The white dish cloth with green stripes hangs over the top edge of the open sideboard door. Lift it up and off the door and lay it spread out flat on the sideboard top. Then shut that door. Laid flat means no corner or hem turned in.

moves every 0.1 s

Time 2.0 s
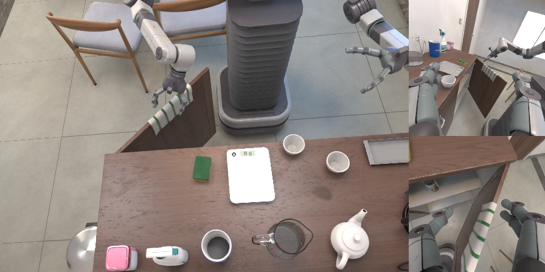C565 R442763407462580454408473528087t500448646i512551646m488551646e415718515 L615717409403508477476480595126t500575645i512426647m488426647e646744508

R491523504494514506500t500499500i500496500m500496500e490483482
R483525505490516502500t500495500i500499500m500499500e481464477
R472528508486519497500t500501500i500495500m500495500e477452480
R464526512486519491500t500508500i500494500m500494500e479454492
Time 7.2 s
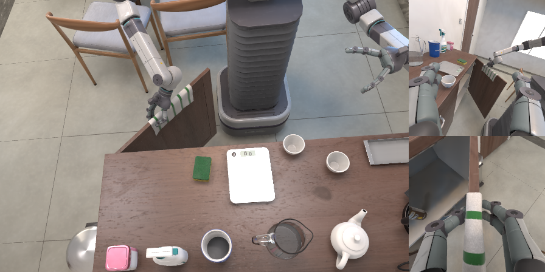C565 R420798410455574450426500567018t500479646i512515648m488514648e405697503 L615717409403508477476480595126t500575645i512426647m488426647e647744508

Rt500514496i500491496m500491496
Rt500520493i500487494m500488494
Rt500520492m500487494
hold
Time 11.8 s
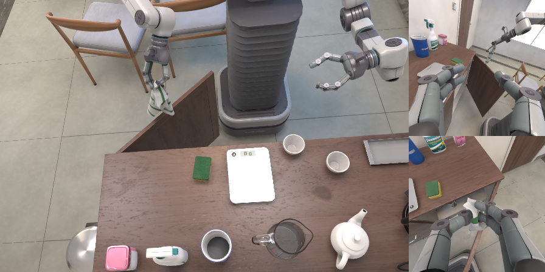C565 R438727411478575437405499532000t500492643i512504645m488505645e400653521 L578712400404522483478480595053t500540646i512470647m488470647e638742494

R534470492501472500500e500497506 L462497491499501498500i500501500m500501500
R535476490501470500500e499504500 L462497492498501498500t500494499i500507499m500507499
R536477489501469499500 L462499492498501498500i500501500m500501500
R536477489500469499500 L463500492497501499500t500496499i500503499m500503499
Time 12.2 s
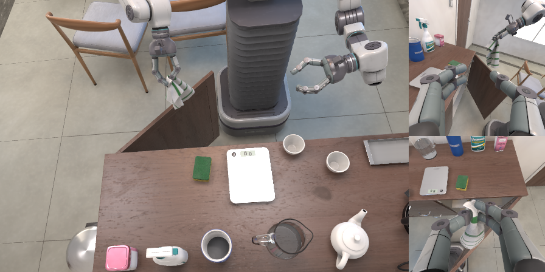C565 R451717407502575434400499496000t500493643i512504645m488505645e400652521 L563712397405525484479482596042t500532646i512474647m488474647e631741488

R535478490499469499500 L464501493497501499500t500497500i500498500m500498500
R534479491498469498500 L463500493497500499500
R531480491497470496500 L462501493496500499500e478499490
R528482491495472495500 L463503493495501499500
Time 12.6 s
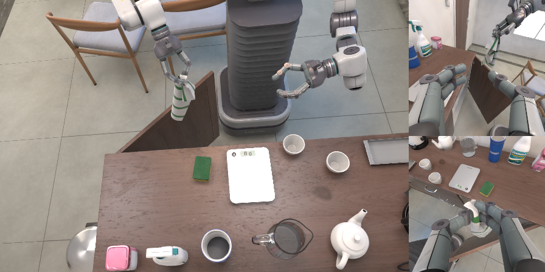C565 R467708401535574442413502450000t500493643i512504645m488505645e399661516 L545713394405526484480487597039t500529645i512473646m488473646e624741484

R527482492494472494500 L464503494495501500500
R527483493494473494500 L467503494495500500500
R528483492494473494500 L470503495495500500500
R527484492494473494500 L474502496495500499500e483497494
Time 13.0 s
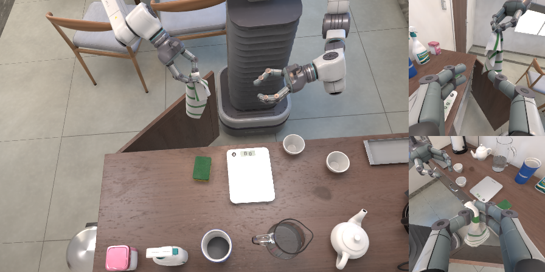C565 R478701397562565456440503420000t500493643i512504645m488505645e400674506 L530715391405525483481495598039t500529645i512473646m488473646e616740481

R524486493495476494500 L479502497496501500500
R521488495496480495500 L483501498497501500500
R515491497497486497500 L488501499498500500500
R510493499498491498500 L491500500498500500500
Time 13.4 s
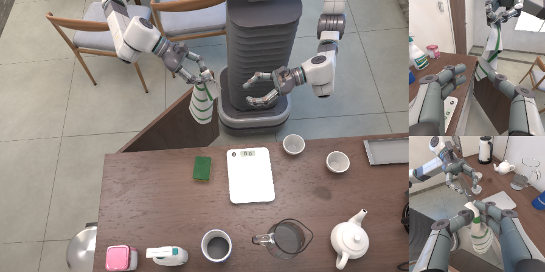C565 R486696394576559471464501407000t500493643i512504645m488505645e405687493 L522716390404524483482499598039t500529645i512473646m488473646e611739480

R506495500499495499500 L495499501
hold
Rt500517491
hold
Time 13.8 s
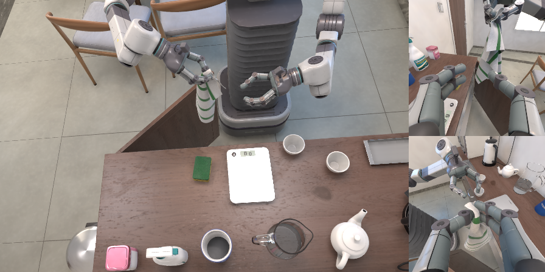C565 R488695394578557476470500405000t500493643i512504645m488505645e407689491 L520716390404524483482500598039t500529645i512473646m488473646e610739480

hold
Rm500484492
L502498502
L503497502
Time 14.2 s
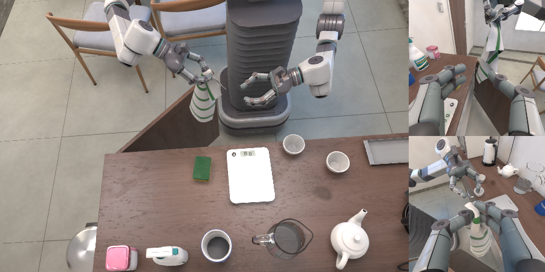C565 R488695394578557476470500405000t500493643i512504645m488505645e407689491 L520716390404524483482500598039t500529645i512473646m488473646e611739480

hold
hold
hold
hold
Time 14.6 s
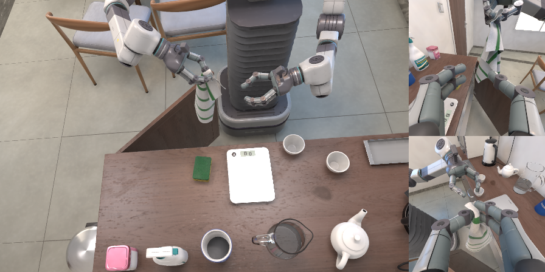C565 R488695394578557475470500405000t500493643i512504645m488505645e407689491 L521716390404524483482500598039t500529645i512473646m488473646e611739480

hold
hold
hold
hold
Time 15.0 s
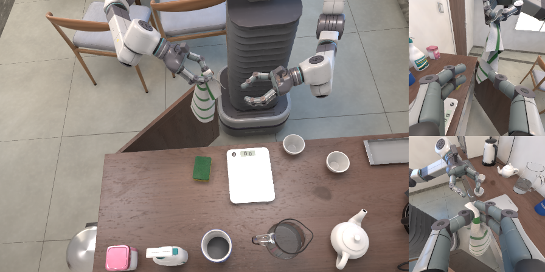C565 R488695394578557475470500405000t500493643i512504645m488505645e407689491 L521716390404524483482500598039t500529645i512473646m488473646e611739480

hold
hold
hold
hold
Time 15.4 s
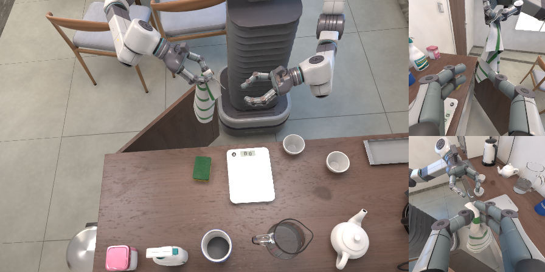C565 R488695394578557475470500405000t500493643i512504645m488505645e407689491 L521716390404524483482500598039t500529645i512473646m488473646e611739480

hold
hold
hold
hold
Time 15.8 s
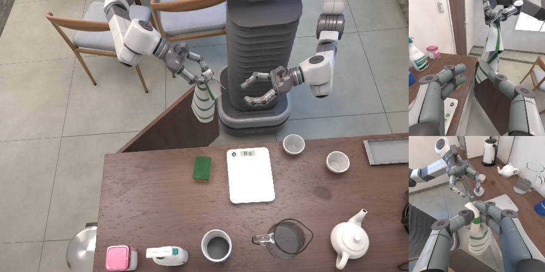C565 R488695394578557475470500405000t500493643i512504645m488505645e407689491 L521716390404524483482500598039t500529645i512473646m488473646e611739480

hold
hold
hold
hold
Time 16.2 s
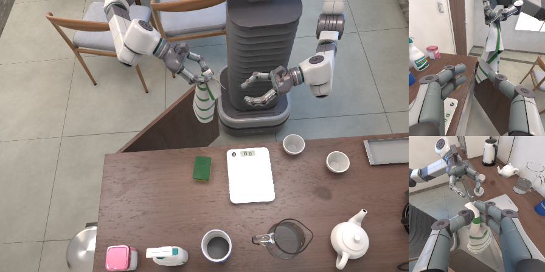C565 R488695394578557475470500405000t500493643i512504645m488505645e407689491 L521716390404524483482500598039t500529645i512473646m488473646e611739480

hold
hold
L495499503500498500500
L489499505500495500500
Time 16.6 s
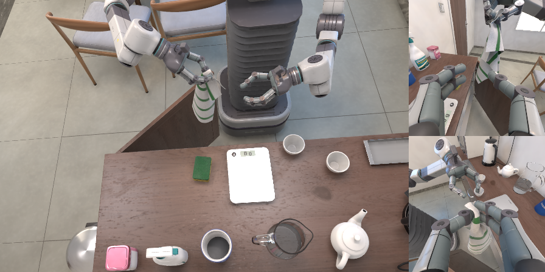C565 R488695394578557475470500405000t500493643i512504645m488505645e407689491 L520716390405524482481500598040t500529645i512473646m488473646e611739480

L479499508500492500500t500499500
L472499510500489500500t500498500i500501500m500501500e484508513
L468499510500489500500t500497500i500503500m500503500e481507513
L468500508500489500500t500498500i500502500m500502500e481505511
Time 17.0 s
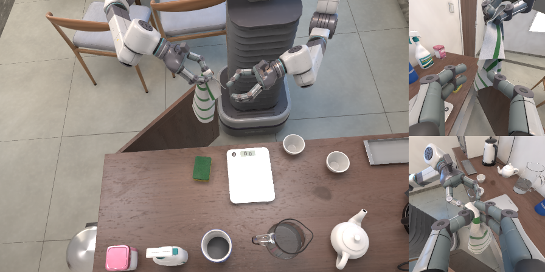C565 R488695394578557475470500405000t500493643i512504645m488505645e407689491 L507716394409524467466500594036t500527645i512474646m488474646e605742485

L473501503500492500500t500496499i500503499m500503499e483502506
L478502500500495500500t500491497i500507498m500507498
L482502496t500499500i500500501m500500501
L486502495t500495499i500504499m500504499
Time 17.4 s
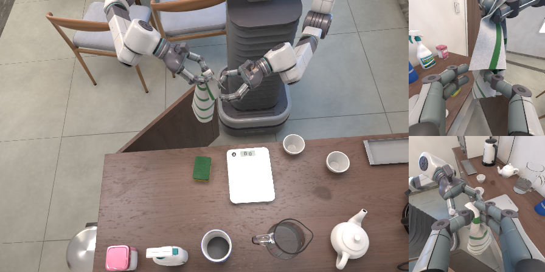C565 R488695394578557475470501405000t500493643i512504645m488505645e407689491 L498718393411525461460500592028t500522644i512477646m488477646e599742487

L490501496t500502502i500500501m500500501
L494501498t500499500i500502500m500502500
Lt500492497i500507498m500507498
L500499501t500497501i500503501m500503501
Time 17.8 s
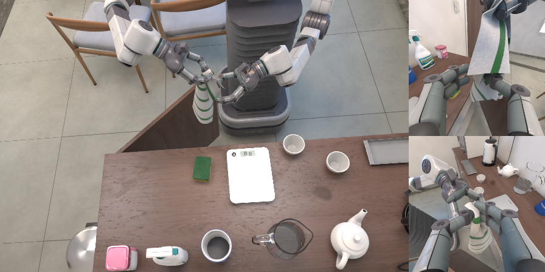C565 R488695394578557475470500405000t500493643i512504645m488505645e407689491 L495719392411525461460500592022t500519644i512480646m488480646e598741485

Li500503501m500503501
Lt500500502i500502501m500502501
Lt500496500i500505500m500505500
Lt500495500i500505500m500505500
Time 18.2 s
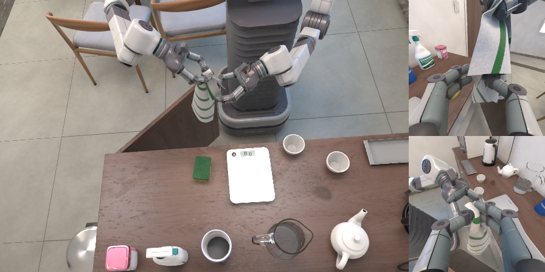C565 R488695394578557475470500405000t500493643i512504645m488505645e407689491 L495719392411525461460500592016t500517645i512484646m488484646e597741485

Lt500496500i500505500m500505500
Lt500496500i500505500m500505500
Lt500496500i500505500m500505500
Lt500496500i500505500m500505500
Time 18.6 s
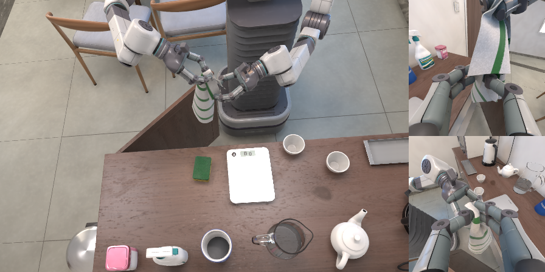C565 R488695394578557475470500405000t500493643i512504645m488505645e407689491 L495719392411525461460500592003t500511645i512491647m488491647e597741485

Lt500496500i500505500m500505500
Lt500496500i500505500m500505500
Lt500496500i500505500m500505500
Lt500495500i500505500m500505500
Lt500495500i500505500m500505500
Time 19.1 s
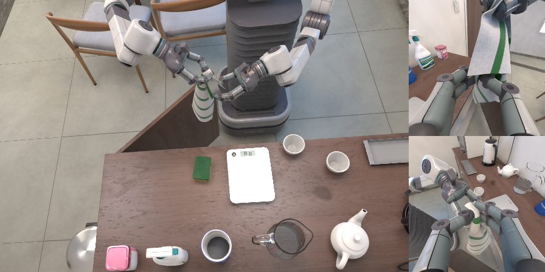C565 R488695394578557475470500405000t500493643i512504645m488505645e407689491 L495719392411525461460500592000t500507646i512495648m488495648e597741485

Lt500497499i500503499m500503499
Lt500487494i500511495m500511495
Lt500478488i500518491m500518491
Lt500473484i500522488m500522488
hold
